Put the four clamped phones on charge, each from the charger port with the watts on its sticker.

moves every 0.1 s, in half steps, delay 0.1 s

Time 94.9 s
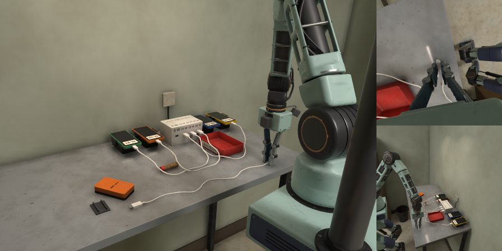C521 R576623497500600500555500416011e561482447

R497468506500492500500
R494454508500482500500
R490448512500470500500
R485446519500462500500
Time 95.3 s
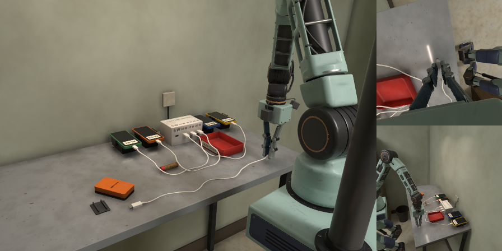C521 R575616498500600500563500422011e562480443

R479452528499462501500
R472464537499462501500
R467476544500462500500
R464486547500462500500
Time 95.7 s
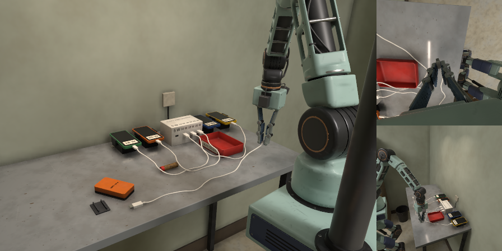C521 R570606506500600500584500446011e563478441

R461494550500462500500
R461500550500462500500
R461500550500462500500
R463498548501462501500
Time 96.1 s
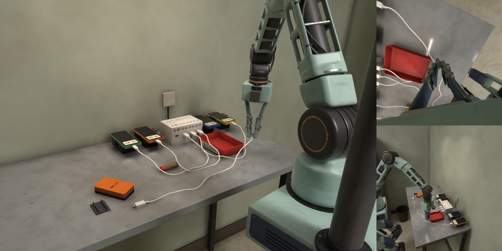C521 R562605516500600499595499469011e561481446

R463498548501462501500
R463498551503462500500
R463500551501464499500
R463500548500464500500
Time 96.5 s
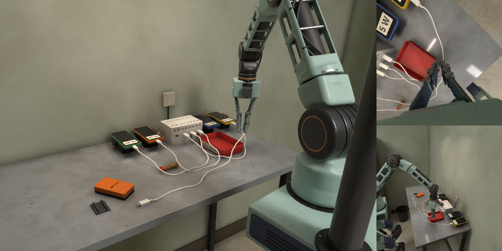C521 R555604527500600500600500497011e559486452

R463500548501462501500
R463500548501462501500
R461502550501462501500
R464510547500464500500
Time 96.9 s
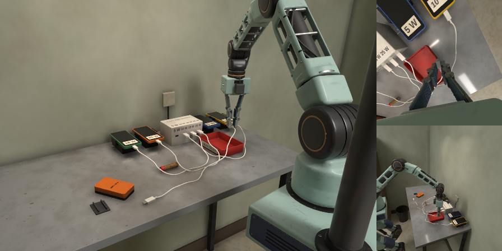C521 R546604537500600499597500526011e558493460

R467516544500464500500
R473520539501468501500
R478524532503474500500
R484524523503478500500
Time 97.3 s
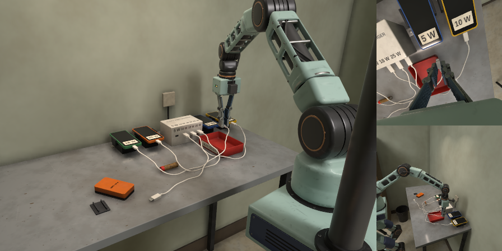C521 R540608546500600499587500549011e556502467

R487522515501484501500
R493516510500492500500
R494514508
hold
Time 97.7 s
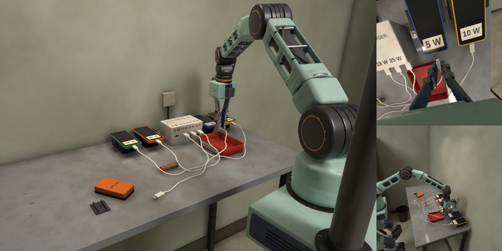C521 R538612550500600500582500557011e555508471

R499502501501500501500
hold
hold
hold
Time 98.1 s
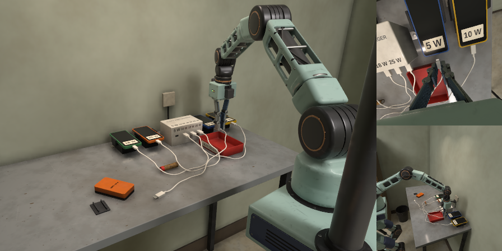C521 R537613550500600500582500557011e555508471

R500502506
R501502510
R498502510
R494502508
R493500510
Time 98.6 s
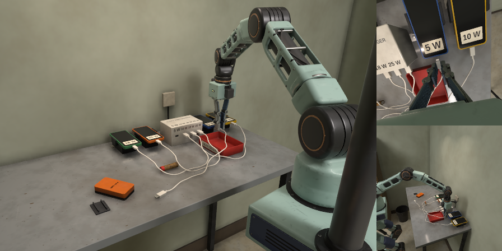C521 R537613552500600500582500557011e555511473

R494500508
R494500511
R490500515
R485500519
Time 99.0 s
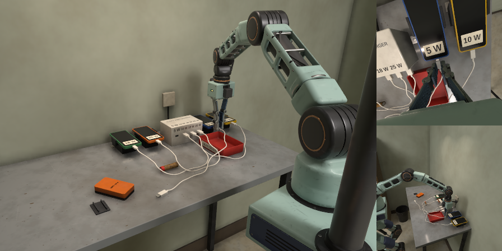C521 R536613553500600499582500557011e555512474

R484502523
R484502523
R485502519
R496502507
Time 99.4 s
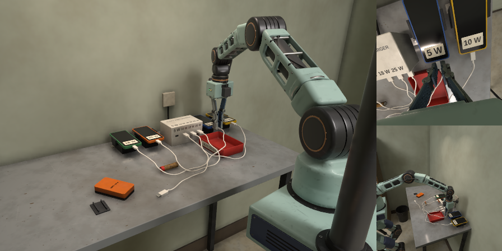C521 R535613554501600498582501557011e554516475

R500502500
R501500499
hold
hold
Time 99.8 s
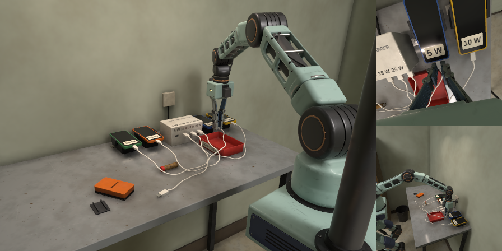C521 R535613554500600500582500557011e554513474

hold
hold
R501500499
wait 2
R503500497499500499510
R503500497499500499508
hold
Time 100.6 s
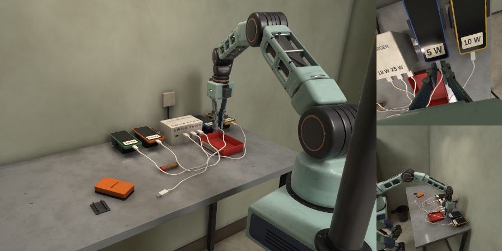C521 R536613554500600500582500557021e554513474

hold
hold
hold
R502482496500498500500
R503462489500494500512
